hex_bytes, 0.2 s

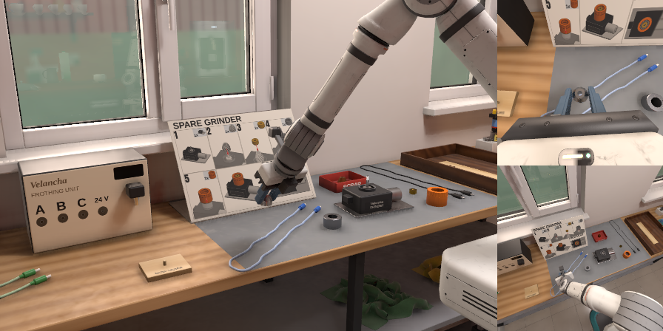R 36 404 1155, -35 77 53, 83 0 55, 31. Base. Camera 525, 0 27 96, 100 2 0

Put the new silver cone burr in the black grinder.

820A597C177A8008AAD17800800800
